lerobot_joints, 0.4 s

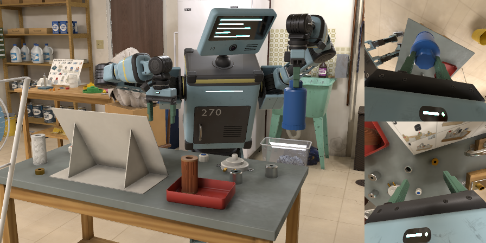R joints 141 58 -94 112 -72 100 -94, 447 -287 213, 1 0 -100, -51 -86 0, 88. L joints 156 27 -104 70 121 -106 115, 544 202 357, 0 1 -100, 96 -29 0, 47. Torso joints 398. Base. Camera 1989 -285 554, -97 5 -22, 5 100 -1
{"right_j1.pos": 141.5, "right_j2.pos": 57.8, "right_j3.pos": -94.5, "right_j4.pos": 112.2, "right_j5.pos": -72.4, "right_j6.pos": 99.7, "right_j7.pos": -94.0, "right_grip.pos": 80, "left_j1.pos": 156.1, "left_j2.pos": 27.1, "left_j3.pos": -104.2, "left_j4.pos": 69.5, "left_j5.pos": 120.5, "left_j6.pos": -106.2, "left_j7.pos": 115.5, "left_grip.pos": 43, "t1.pos": 398.0, "forward.pos": 0.0, "left.pos": 0.0, "turn_left.pos": 0.0}

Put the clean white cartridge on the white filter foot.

{"right_j1.pos": 142.1, "right_j2.pos": 61.3, "right_j3.pos": -94.0, "right_j4.pos": 113.9, "right_j5.pos": -72.3, "right_j6.pos": 101.5, "right_j7.pos": -93.8, "right_grip.pos": 80, "left_j1.pos": 156.1, "left_j2.pos": 27.1, "left_j3.pos": -104.2, "left_j4.pos": 69.4, "left_j5.pos": 120.5, "left_j6.pos": -106.3, "left_j7.pos": 115.5, "left_grip.pos": 30, "t1.pos": 398.0, "forward.pos": -0.3, "left.pos": -0.1, "turn_left.pos": 0.0}
